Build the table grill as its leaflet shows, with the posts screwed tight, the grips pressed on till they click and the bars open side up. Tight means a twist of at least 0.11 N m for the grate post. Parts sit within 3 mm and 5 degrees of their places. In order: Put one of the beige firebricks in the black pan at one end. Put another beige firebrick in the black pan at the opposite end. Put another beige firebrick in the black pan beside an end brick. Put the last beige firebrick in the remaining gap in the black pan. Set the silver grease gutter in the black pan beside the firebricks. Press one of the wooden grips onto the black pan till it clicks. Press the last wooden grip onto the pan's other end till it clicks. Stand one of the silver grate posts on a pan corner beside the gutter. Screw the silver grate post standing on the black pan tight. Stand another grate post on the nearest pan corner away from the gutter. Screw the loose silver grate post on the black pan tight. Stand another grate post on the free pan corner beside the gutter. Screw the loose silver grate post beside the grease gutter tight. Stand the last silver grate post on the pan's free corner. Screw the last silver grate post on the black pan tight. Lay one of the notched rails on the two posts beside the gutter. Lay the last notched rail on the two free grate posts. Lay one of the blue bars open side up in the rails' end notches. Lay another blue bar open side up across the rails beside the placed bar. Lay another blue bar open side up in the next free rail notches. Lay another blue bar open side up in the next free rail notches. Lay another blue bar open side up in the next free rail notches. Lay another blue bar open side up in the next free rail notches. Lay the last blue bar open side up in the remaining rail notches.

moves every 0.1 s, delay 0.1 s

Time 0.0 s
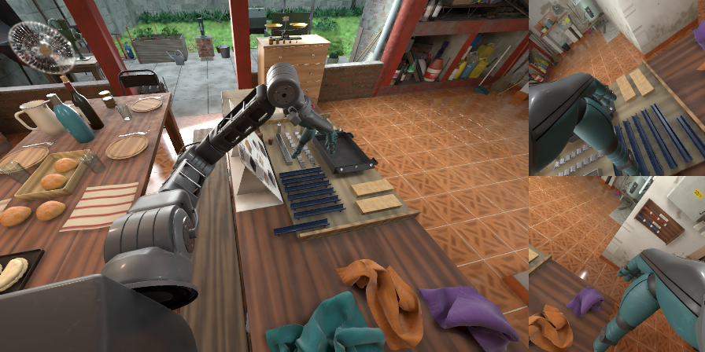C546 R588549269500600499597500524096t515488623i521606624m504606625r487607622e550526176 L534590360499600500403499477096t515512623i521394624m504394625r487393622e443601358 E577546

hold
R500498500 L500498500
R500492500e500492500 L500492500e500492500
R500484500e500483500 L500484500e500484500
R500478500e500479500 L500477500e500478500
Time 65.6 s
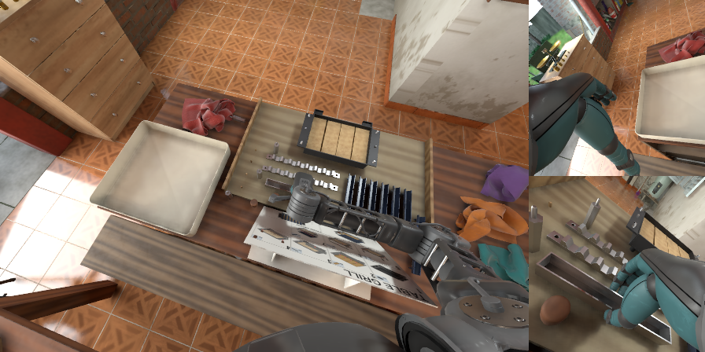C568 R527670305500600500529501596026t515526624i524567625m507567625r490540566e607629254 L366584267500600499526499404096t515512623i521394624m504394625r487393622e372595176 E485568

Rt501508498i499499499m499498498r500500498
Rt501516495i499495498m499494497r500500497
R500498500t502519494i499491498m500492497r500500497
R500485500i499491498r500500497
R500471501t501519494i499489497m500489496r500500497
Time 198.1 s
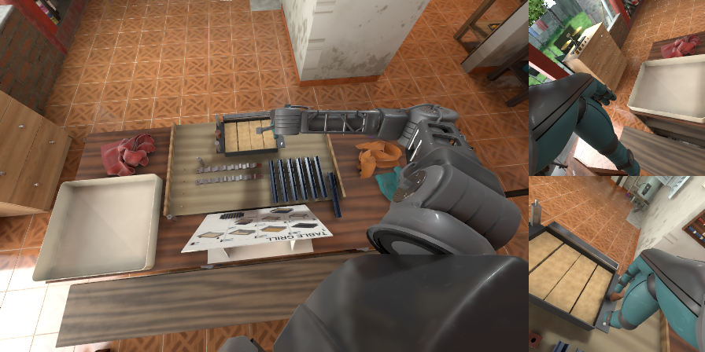C568 R504659361499600501483499599020t515522624i515571625m506543574r490540566e599603326 L373584185501600499577499436096t515512623i521394624m504394625r487393622e429595114 E450568

R471500494500482500500
R468500493500481500500
R466500493500481500500
R465500494500482500500
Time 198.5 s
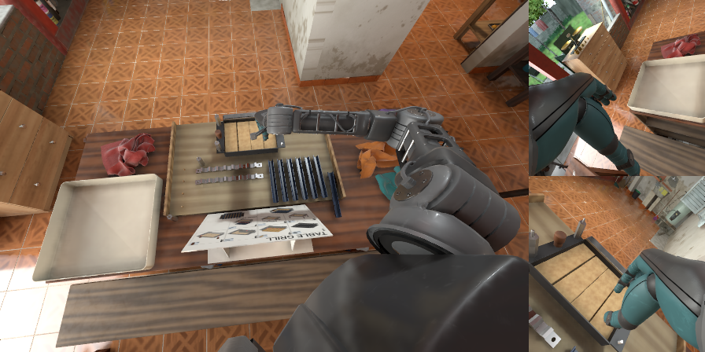C568 R493659359500600501459499591020t515522624i515571625m506543574r490540566e595606327 L373584185501600499577499436096t515512623i521394624m504394625r487393622e429595114 E450568

R464500493499482500500
R464500493500482501500
R464501493500482501500
R464501492500481500500
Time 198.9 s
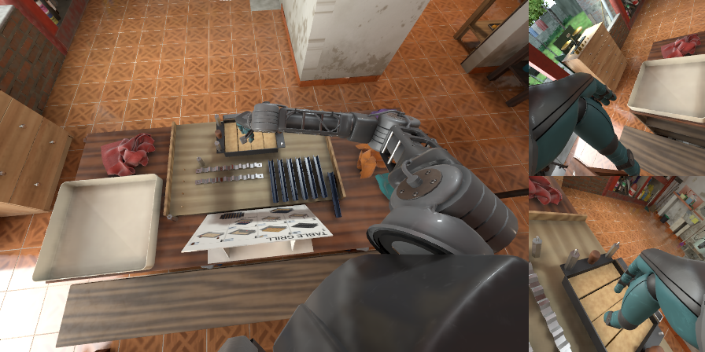C568 R477659355500600500436499577020t515522624i515571625m506543574r490540566e585611328 L373584185501600499577499436096t515512623i521394624m504394625r487393622e429595114 E450568

R463500493500481500500
R463500493500482500500
R464500492500482500500
R464501493500482500500
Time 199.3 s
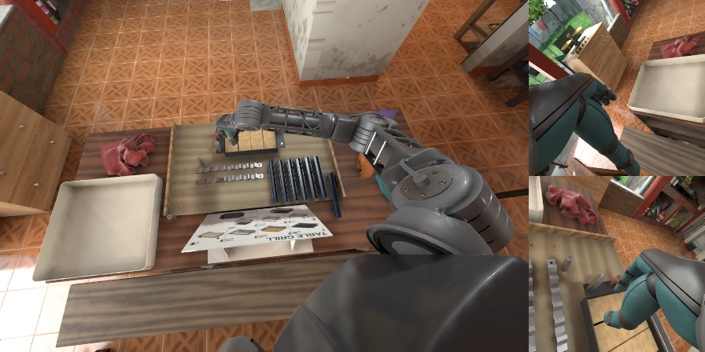C568 R461659352500600500417500555020t515522624i515571625m506543574r490540566e572614329 L373584185501600499577499436096t515512623i521394624m504394625r487393622e429595114 E450568

R465501493500482501500
R468502493499482501500
R470504494500481500500
R472505495500481500500
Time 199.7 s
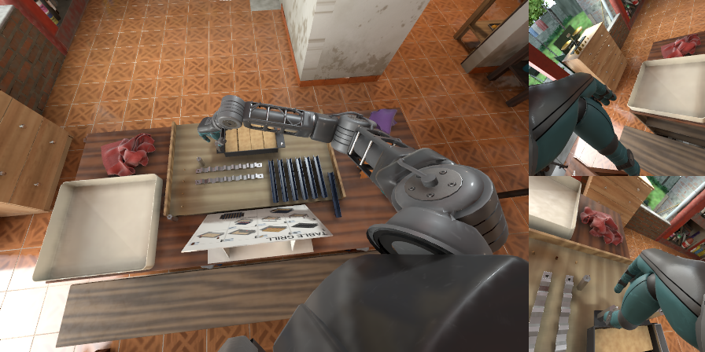C568 R446660349500600500405500530020t515522624i515571625m506543574r490540566e559615329 L373584185501600499577499436096t515512623i521394624m504394625r487393622e429595114 E450568

R475506495500482500500
R477508495500483500500
R478512495500486500500
R477519495500492500500
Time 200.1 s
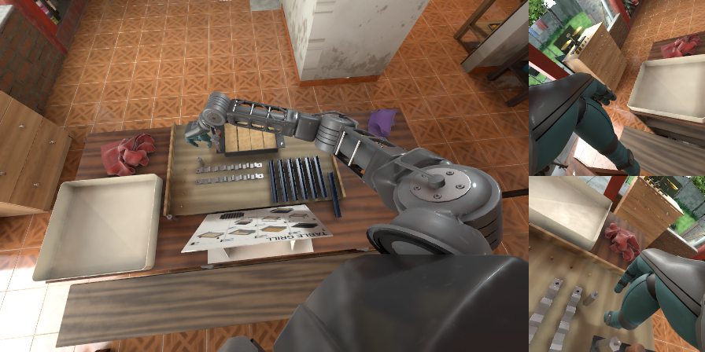C568 R433663346500600500400500500020t515522624i515571625m506543574r490540566e543614328 L373584185501600499577499436096t515512623i521394624m504394625r487393622e429595114 E450568

R478527495
R485529496
R493526499500500501500
R498516500
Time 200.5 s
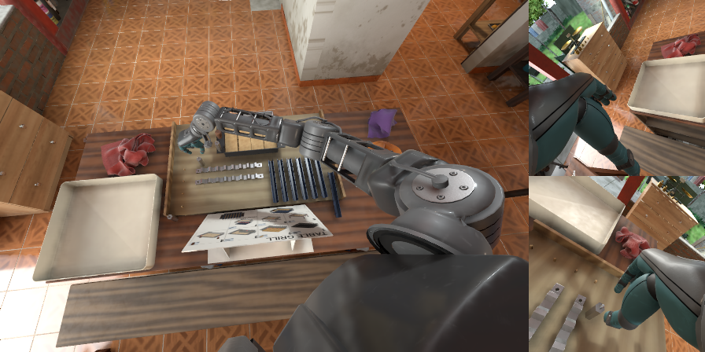C568 R426673344500600500400500496020t515522624i515571625m506543574r490540566e536615324 L373584185501600499577499436096t515512623i521394624m504394625r487393622e429595114 E450568

hold
R500500501
R501500501
hold
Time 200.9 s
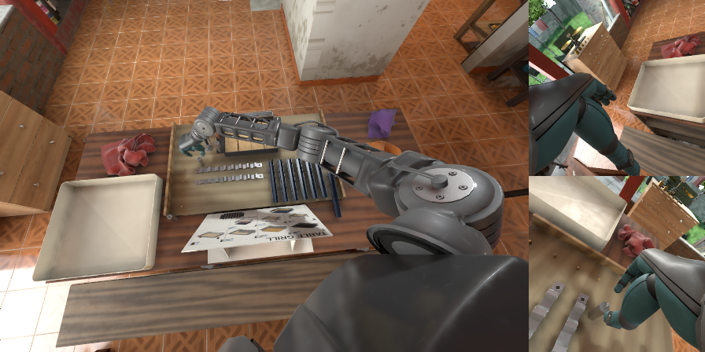C568 R425677344500600500400500496020t515522624i515571625m506543574r490540566e534617323 L373584185501600500577499436096t515512623i521394624m504394625r487393622e429595114 E450568

hold
R499500500
hold
hold
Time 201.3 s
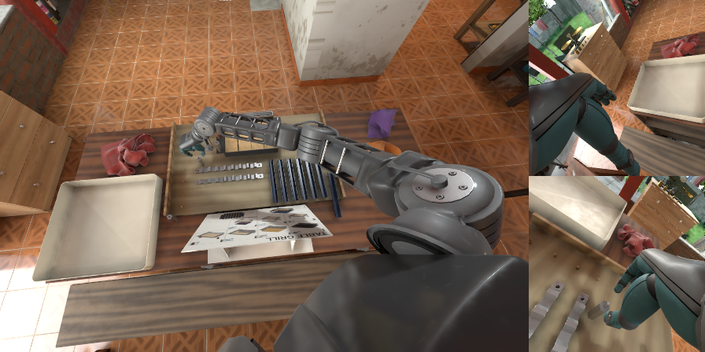C568 R425677344500600500400500496020t515522624i515571625m506543574r490540566e534617322 L373584185501600500577499436096t515512623i521394624m504394625r487393622e429595114 E450568

hold
R500510500
R500520500
R500524499500499499500
R500521499
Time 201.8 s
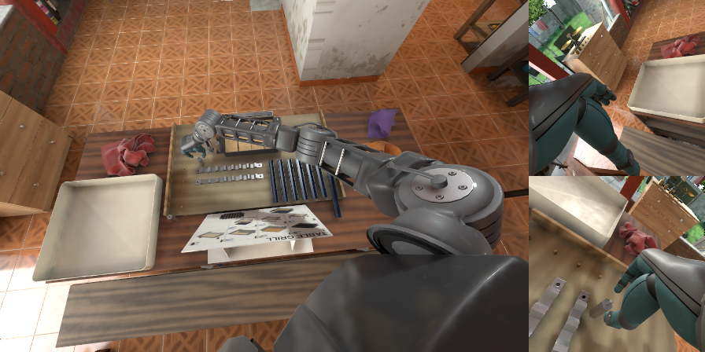C568 R425681344500600500400500496020t515522624i515571625m506543574r490540566e533617321 L373584185501600500577499436096t515512623i521394624m504394625r487393622e429595114 E450568

R500512500
hold
hold
Rt501506500i500495500
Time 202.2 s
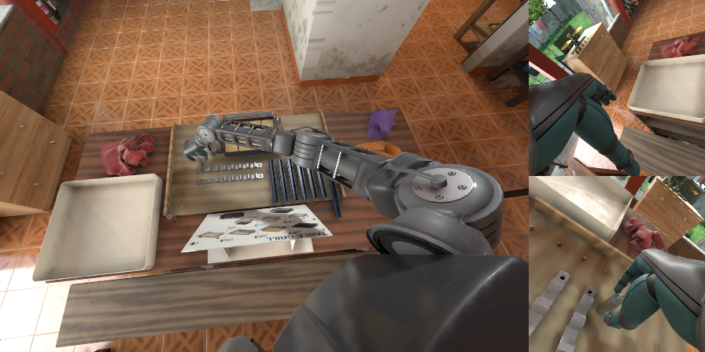C568 R425687344500600500400500495020t515522624i515571625m506543574r490540566e531618319 L373584185501600500577499436096t515512623i521394624m504394625r487393622e429595114 E450568

R501501500t500512500i500489500
Rt500512500i500489500
R500500500t500503500i500495500
Rt501504498i501496498m500500499r500500499
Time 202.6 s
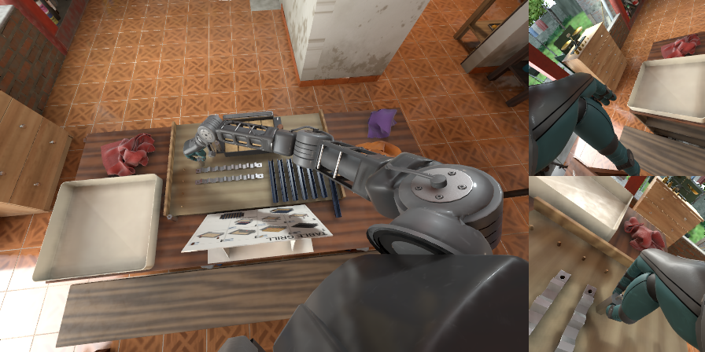C568 R425687344500600500400500495006t515532625i515563626m506543574r490540566e531618319 L373584185501600500577499436096t515512623i521394624m504394625r487393622e429595114 E450568

Rt501510496i502490496m500500497r500500497
R500497500t501516495i502485495e502497504
R500484500i502486495m500500497r500500497
R499469501m500500497r500500497
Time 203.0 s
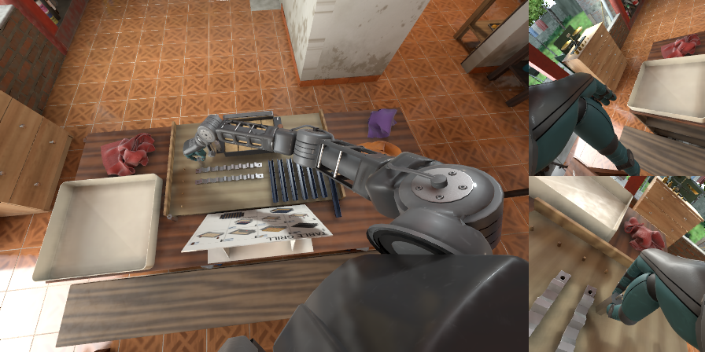C568 R425686344501600500400501495004t515533624i515561625m506543572r490540563e532618320 L373584185501600500577499436096t515512623i521394624m504394625r487393622e429595114 E450568

R499458501t502515495i503486495m500500497
R500455500i502486495m500500497r500500497
R502454501m500500497
R504454502m500500497r500501497
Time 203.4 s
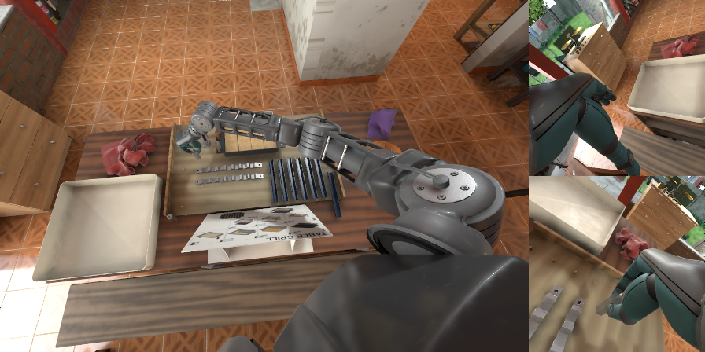C568 R425668344500600500400500495004t515533624i516561625m506544568r490540559e535614325 L373584185501600500577499436096t515512623i521394624m504394625r487393622e429595114 E450568

R508455506
R514458509m500500497r500501498
R523462514
R531468519
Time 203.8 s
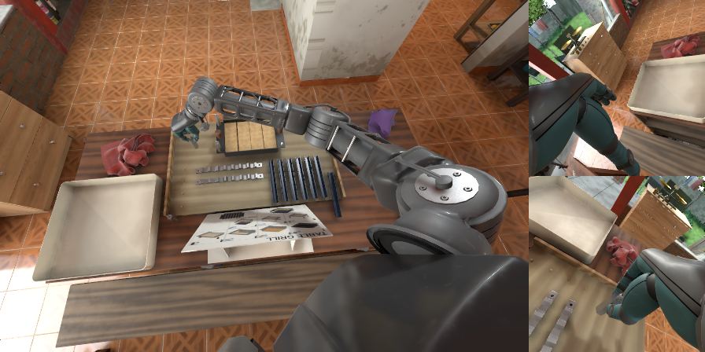C568 R432647348500600500400500495004t515533624i516561625m506544564r490542556e543608332 L373584185501600500577499436096t515512623i521394624m504394625r487393622e429595114 E450568

R538476523m500501499r500502499e533488513
R542484526e537488511
R545492528
R547497529500499500500
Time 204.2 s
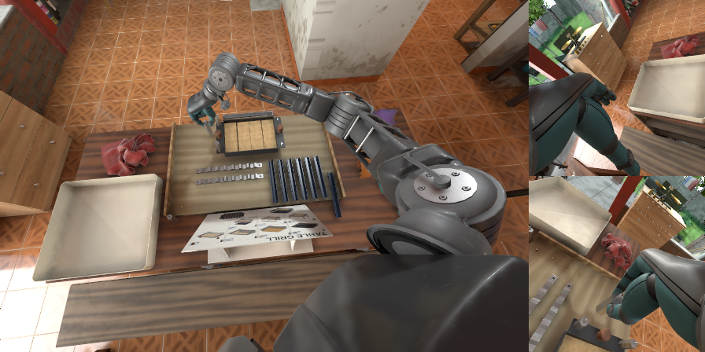C568 R450640359500600500400500495004t515533624i516561625m506545563r490544555e558604337 L373584185501600500577499436096t515512623i521394624m504394625r487393622e429595114 E450568

R547499529
R547499529
R546500528
R546500528
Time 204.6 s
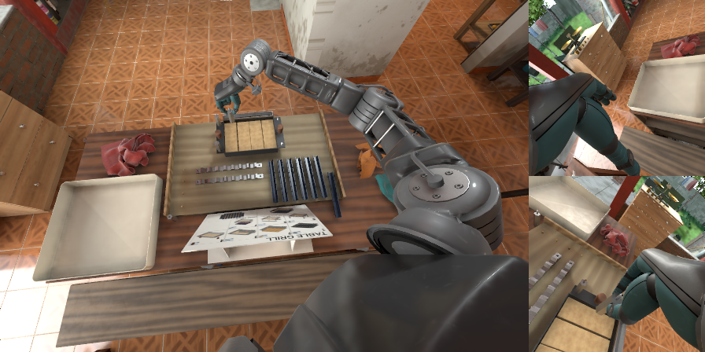C568 R470640372500600500400500494004t515533624i516561625m506545563r490544555e574600337 L373584185501600500577499436096t515512623i521394624m504394625r487393622e429595114 E450568

R547500529
R547500529
R546503528
R546507528500499500500
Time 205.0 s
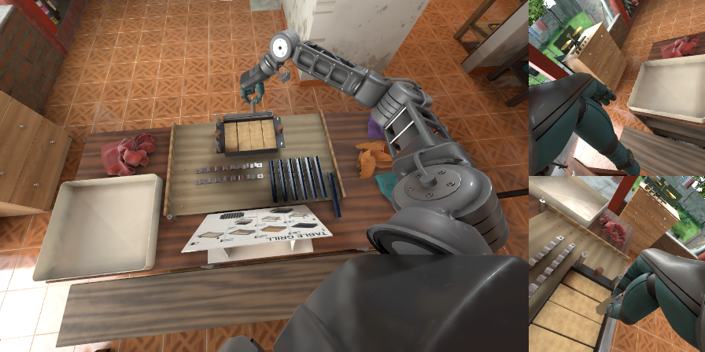C568 R488640383500600500400500494004t515533624i516561625m506545563r490544555e584596337 L373584185501600500577499436096t515512623i521394624m504394625r487393622e429595114 E450568

R543514527
R539521524e510496498
R531528519e505501498
R523532514e500507497
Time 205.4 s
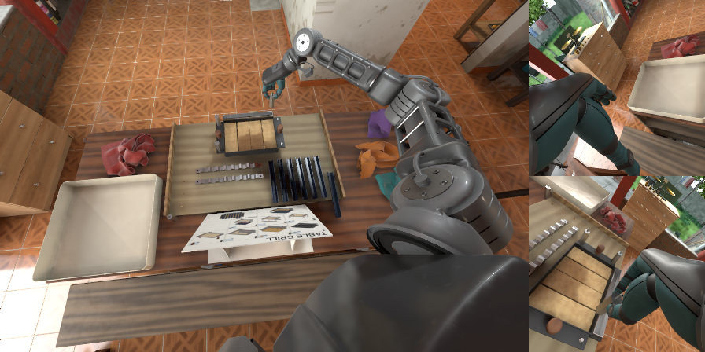C568 R506648395500600500400500493004t515533624i516561625m506545563r490544555e591593335 L373584185501600500577499436096t515512623i521394624m504394625r487393622e429595114 E450568

R515536509e495512497
R510538506e492514498
R505535503
R502528501
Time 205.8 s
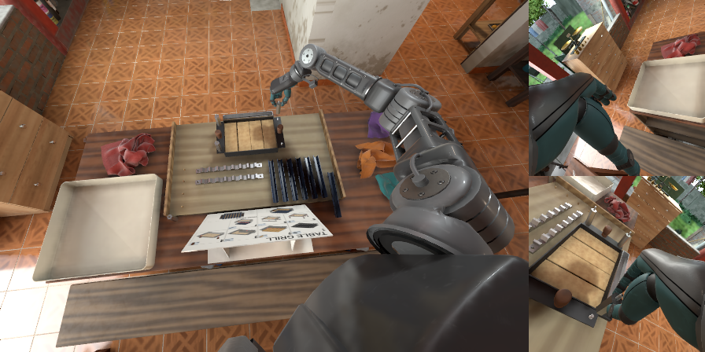C568 R512665399500600500400500493004t515533624i516561625m506545563r490544555e588599334 L373584185501600500577499436096t515512623i521394624m504394625r487393622e429595114 E450568

R500516501
hold
hold
R500499500
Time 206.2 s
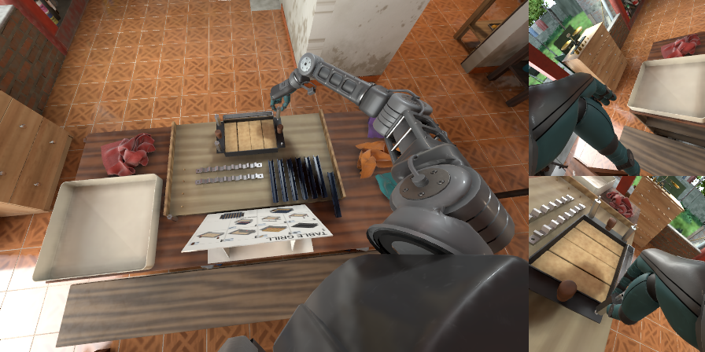C568 R512669399500600500400500493004t515533624i516561625m506545563r490544555e587601333 L373584185501600500577499436096t515512623i521394624m504394625r487393622e429595114 E450568

hold
R500500500499500500500
R500501500498500500500
R500504500
R501506500
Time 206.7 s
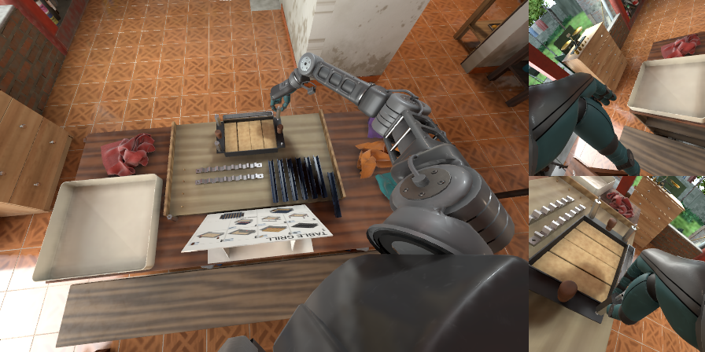C568 R512670399500600499400500493004t515533624i516561625m506545563r490544555e586601334 L373584185501600500577499436096t515512623i521394624m504394625r487393622e429595114 E450568

R501507500
R500507501
hold
hold
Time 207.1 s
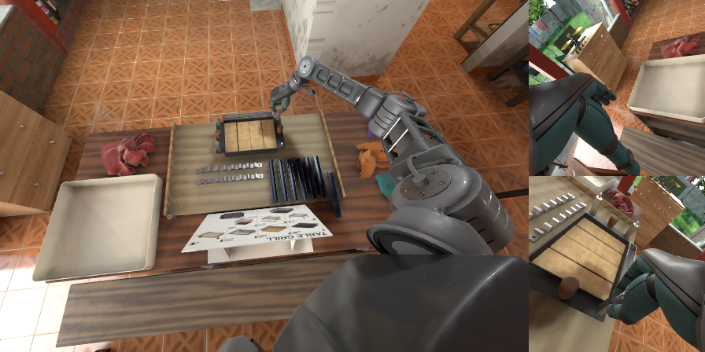C568 R512673399500600499400500493004t515533624i516561625m506545563r490544555e584603333 L373584185501600500577499436096t515512623i521394624m504394625r487393622e429595114 E450568

hold
R501501500500517499500
R501501500500534499500
R501501500501537499500
R500501500501534499500
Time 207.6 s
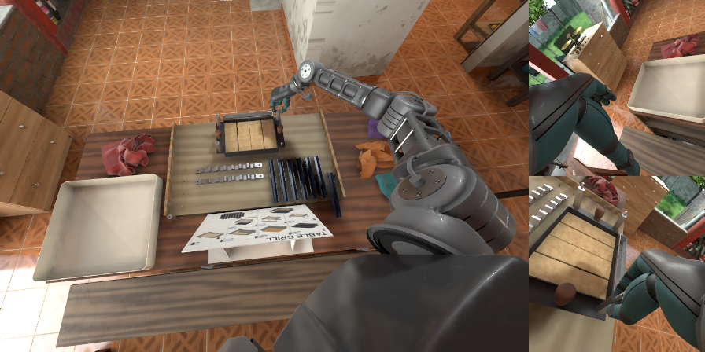C568 R512673399501600498403501525004t515533624i516561625m506545563r490544555e594599332 L373584185501600500577499436096t515512623i521394624m504394625r487393622e429595114 E450568

R500501500500532500500t501513496i502488496e514490497
R500501500500521501500t501505499i501495499
R500501500501508501500t500499500i500501500
R500501501500502500500t501498500i500503500
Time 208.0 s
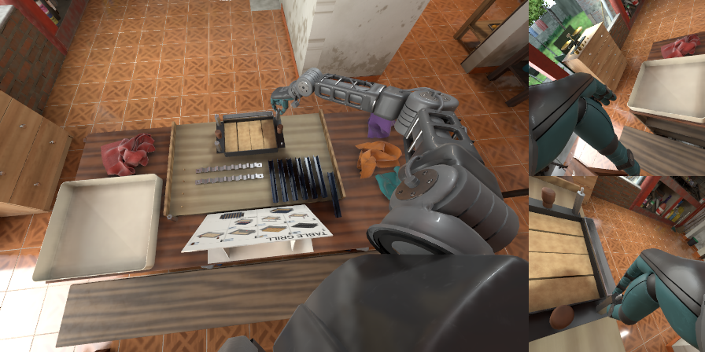C568 R512673399500600498418501558005t515533624i516561625m506545563r490544555e597596331 L373584185501600500577499436096t515512623i521394624m504394625r487393622e429595114 E450568

hold
R500500500t500499500
R500500500500499500500
R500500500500489500500
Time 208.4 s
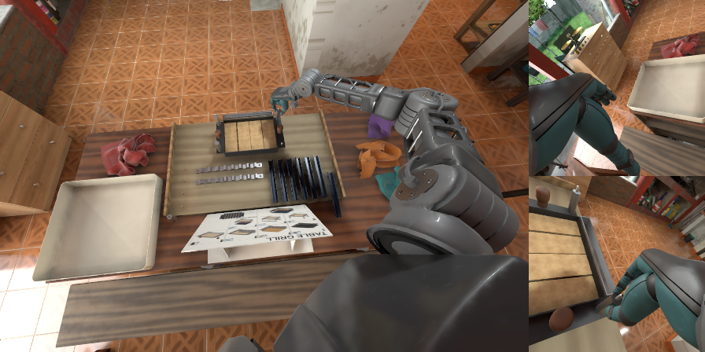C568 R512673399500600498419501559009t515530624i516564625m506545563r490544555e597596331 L373584185501600500577499436096t515512623i521394624m504394625r487393622e429595114 E450568

R500500500500477500500i500499500
R500499500500471500500t500498500i500501500m500500502r500498504
R500500501500473501500m500499507r500499505
R501500505501484501500r500499505
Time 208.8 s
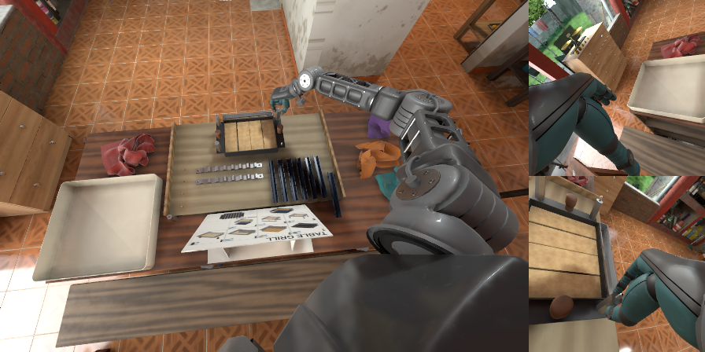C568 R512673399501600498404501530010t515529624i516564625m506544564r490542558e592600332 L373584185501600500577499436096t515512623i521394624m504394625r487393622e429595114 E450568

R499500507t500499500i499501500m500500504r500499505
R493500506m500501503r500499504
R487500501i499501501m500500502r500499504
R489500491m500500502
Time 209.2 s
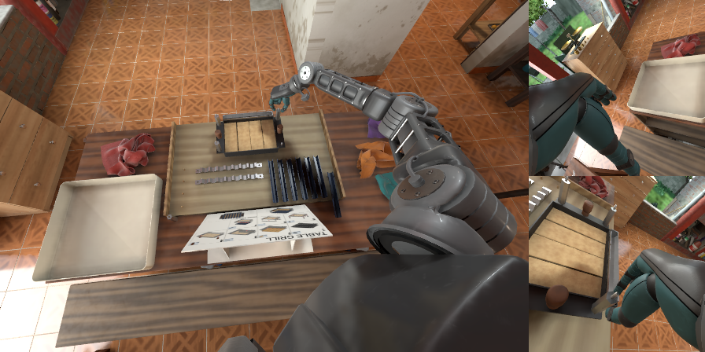C568 R510673401500600499402500521013t515527624i515566625m507544571r490541564e588602332 L373584185501600500577499436096t515512623i521394624m504394625r487393622e429595114 E450568

R494500483m500500502
R503501480t505506500i500499500
R509501484t507508500m500500502
R516500496
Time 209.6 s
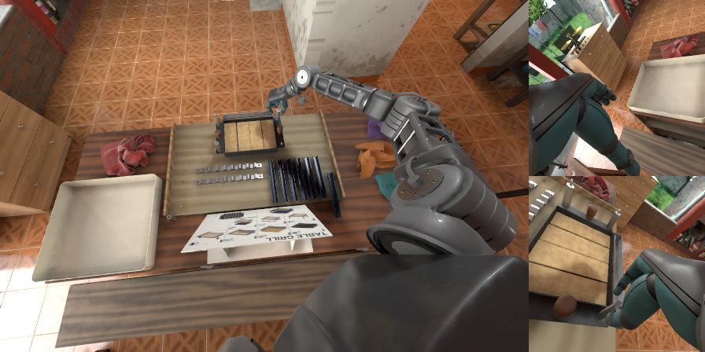C568 R509673396500600499402501521016t513524625i515567626m507544573r490541566e592600331 L373584185501600500577499436096t515512623i521394624m504394625r487393622e429595114 E450568

R518499506t500501500
R512499514t499499500
R506500519
R499500522t499499500
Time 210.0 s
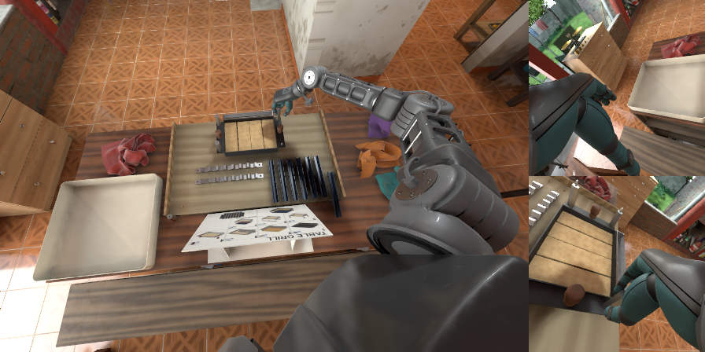C568 R515673397500600499402500521013t516529625i515570626m507544574r490541566e596599331 L373584185501600500577499436096t515512623i521394624m504394625r487393622e429595114 E450568

R492501516i500493498
R483501503i500497499
R482500494
R488500486501500500500i500501501
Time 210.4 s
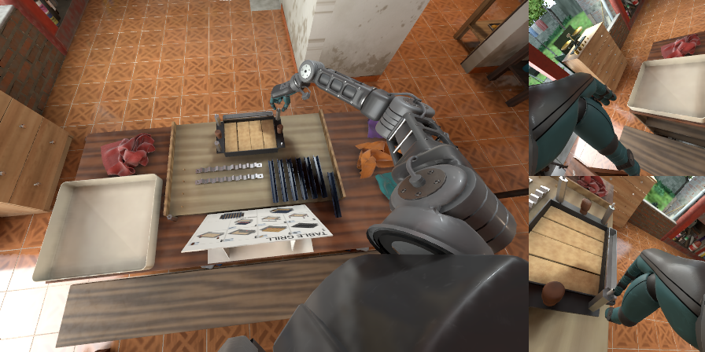C568 R511673403500600499402500521011t515528624i515565625m507544574r490541566e588602332 L373584185501600500577499436096t515512623i521394624m504394625r487393622e429595114 E450568

R495500481i500501500
R502501479t506504500
R509501484t508506499
R516500496
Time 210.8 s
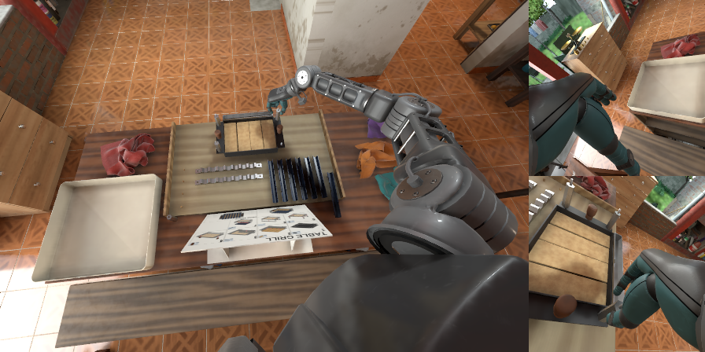C568 R510673395500600500402500521014t514526625i515566625m507544574r490541566e595600331 L373584185501600500577499436096t515512623i521394624m504394625r487393622e429595114 E450568

R518499507t500501500
R512500514t499499500
R506500519
R500500522i499496500
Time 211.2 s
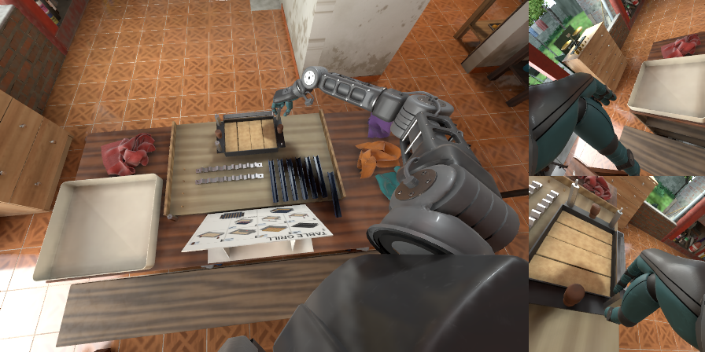C568 R515673397499600499402500521014t516528624i516570626m507544574r490541566e596599331 L373584185501600500577499436096t515512623i521394624m504394625r487393622e429595114 E450568

R491500516i500493499
R483500503
R482500494i500499500
R488500486i500501500
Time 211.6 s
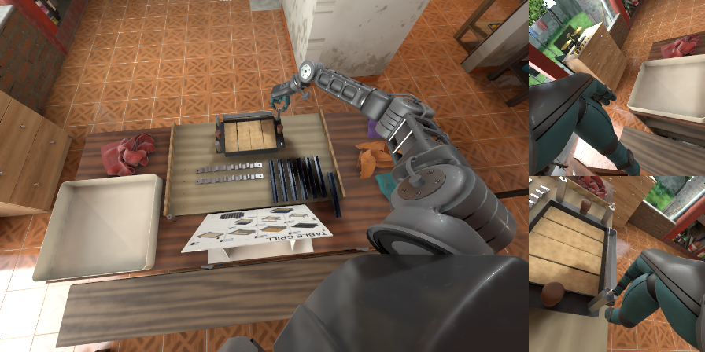C568 R511673402500600500402500521012t515527624i515565625m507544574r490541566e588603332 L373584185501600500577499436096t515512623i521394624m504394625r487393622e429595114 E450568

R494500481
R502501479t505505500
R510500485t507508500e519487497
R517500496t503505500
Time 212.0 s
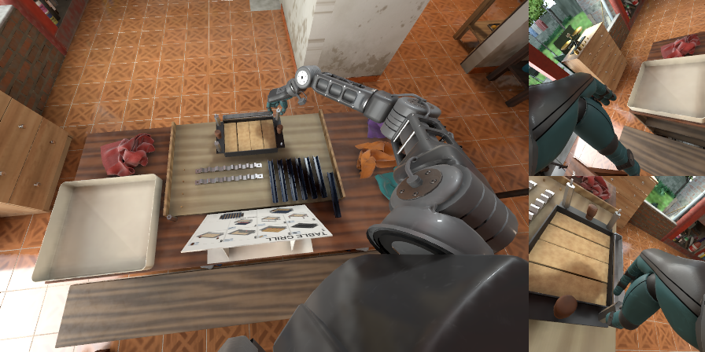C568 R509673396500600500402500521016t513524625i515566625m507544574r490541566e593601331 L373584185501600500577499436096t515512623i521394624m504394625r487393622e429595114 E450568

R518500506t500501500
R511500513t499499500
R505500518
R498500517i499496500
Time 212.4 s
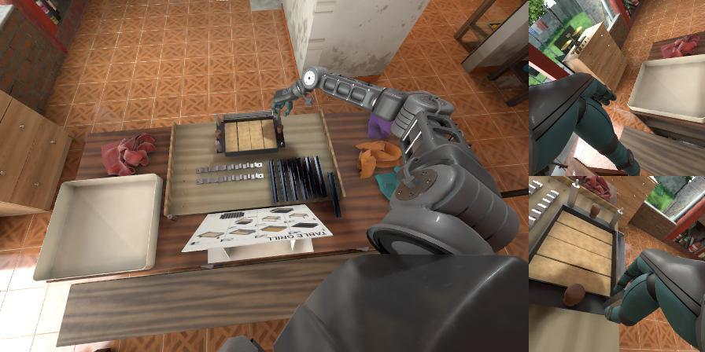C568 R515673396499600499402500521013t516528624i516570626m507544574r490541566e596599331 L373584185501600500577499436096t515512623i521394624m504394625r487393622e429595114 E450568

R492500510i499493499
hold
Ri500499500
R500500500i500501500
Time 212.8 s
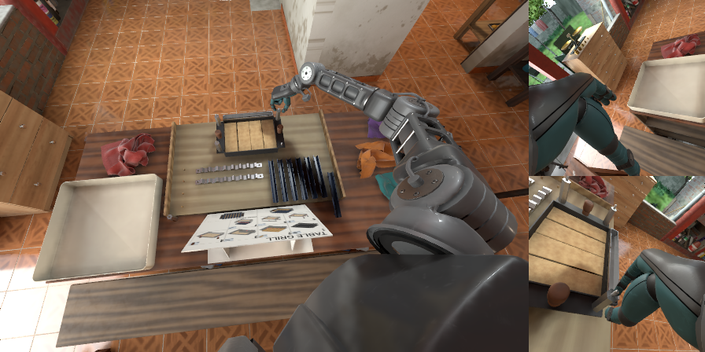C568 R513673401500600500402500521012t515528624i515565625m507544574r490541566e591602332 L373584185501600500577499436096t515512623i521394624m504394625r487393622e429595114 E450568

hold
R497500500
R492500502
R487500500
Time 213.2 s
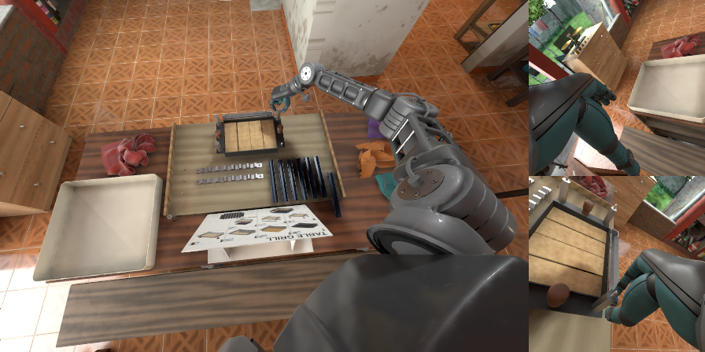C568 R512673401500600500402500521012t515528624i515566625m507544574r490541566e590602332 L373584185501600500577499436096t515512623i521394624m504394625r487393622e429595114 E450568

R488500491
R494500482
R502500480t505506499
R509500484t507508499
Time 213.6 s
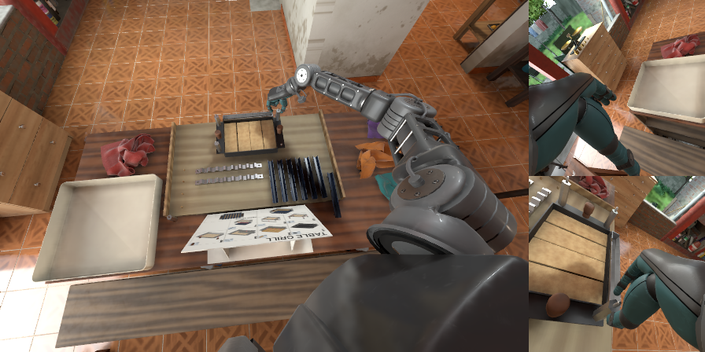C568 R509673398501600500402501521018t510521625i515566625m507544574r490541566e590602331 L373584185501600500577499436096t515512623i521394624m504394625r487393622e429595114 E450568

R516500496t503505499
R518500506t500501500
R513500514t499499500
R506500519
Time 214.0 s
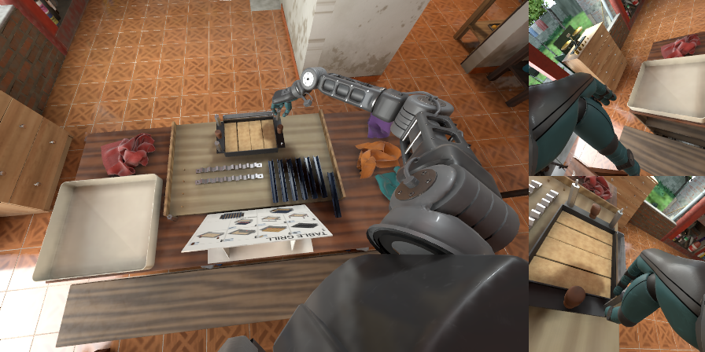C568 R515673396500600500402500521013t516529624i516569626m507544574r490541566e596599330 L373584185501600500577499436096t515512623i521394624m504394625r487393622e429595114 E450568

R499500522i499495499
R491500515i500492499
R483500503i500497500
R482500494
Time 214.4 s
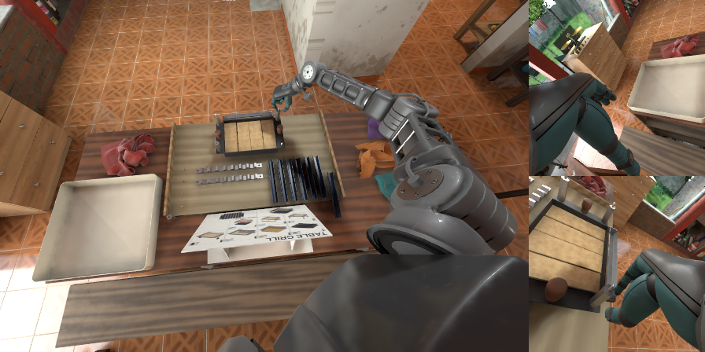C568 R513673403500600500402500521012t515528624i515566625m507544574r490541566e589602332 L373584185501600500577499436096t515512623i521394624m504394625r487393622e429595114 E450568

R488500487i500501500
R495500481
R502501479t505504500e519489497
R509501484t507507500
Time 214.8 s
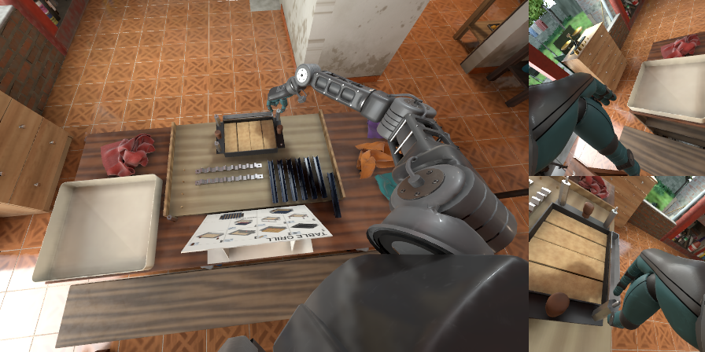C568 R509673398501600500402501521017t509522624i515566625m507544574r490541566e590602331 L373584185501600500577499436096t515512623i521394624m504394625r487393622e429595114 E450568

R516500496
R518499506t501501500
R512500514t499499500
R506500520
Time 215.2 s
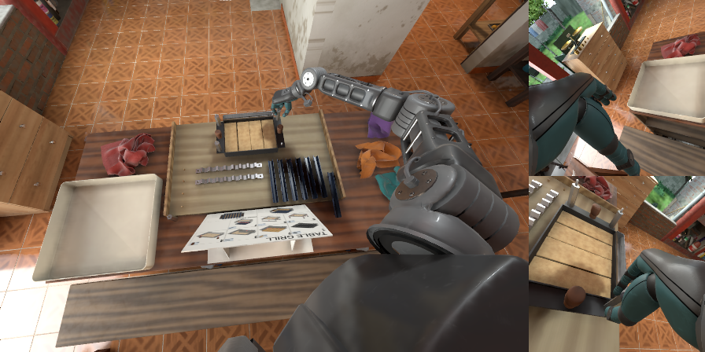C568 R514673395500600500402500521012t516529624i515568626m507544574r490541566e596598331 L373584185501600500577499436096t515512623i521394624m504394625r487393622e429595114 E450568

R499500522
R491500515i500493499
R483501503
R483500494i500499500
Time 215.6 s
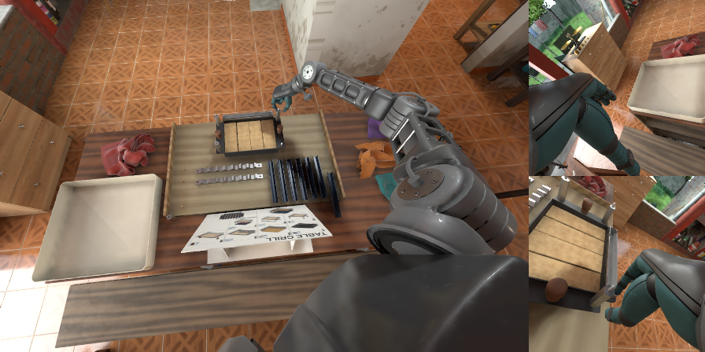C568 R513673403500600500402500521012t515528624i515567625m507544574r490541566e589602332 L373584185501600500577499436096t515512623i521394624m504394625r487393622e429595114 E450568

R488500487i500501500
R495500481
R502500479t506504500
R509500484t508507499
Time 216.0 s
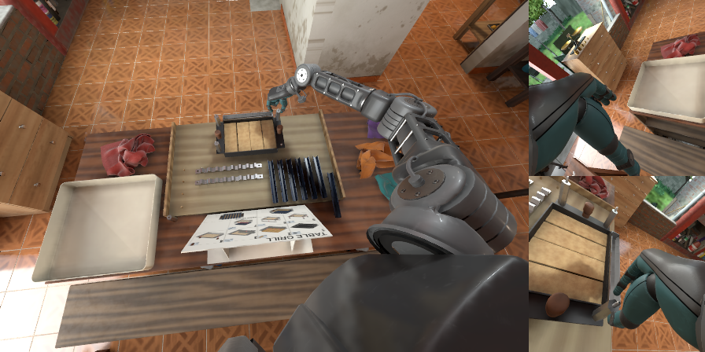C568 R509673398501600500402500521018t509522625i515566625m507544574r490541566e590602331 L373584185501600500577499436096t515512623i521394624m504394625r487393622e429595114 E450568

R516500496
R518500506t500501500
R512500514t499499500
R505500519
